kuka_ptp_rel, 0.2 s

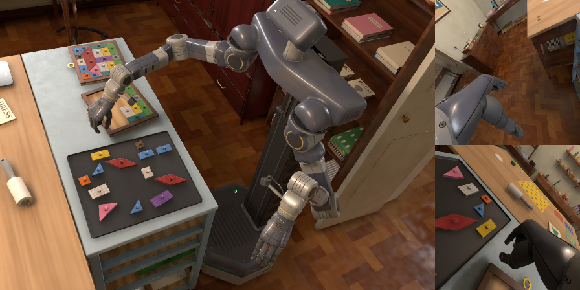R joints 56 69 -84 74 68 -53 2, 608 -301 77, -1 0 -100, 96 28 -1, 10, tips 15 29 125, 15 65 126, 6 43 74, -10 40 66, -21 39 59. L joints 107 38 -61 132 39 -104 16, 310 420 170, 0 0 -100, -87 -50 0, 96, tips 15 12 123, 21 -106 124, 4 -106 125, -13 -107 122, -28 -104 102. Torso joints 617. Base. Camera 848 786 1296, -39 -52 -75, -88 46 14

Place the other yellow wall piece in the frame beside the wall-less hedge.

R: PTP_REL {A1 -6.21, A2 -0.03, A3 0.18, A4 -2.72, A5 -1.72, A6 1.10, A7 2.94}
R: GRIP(10.4)
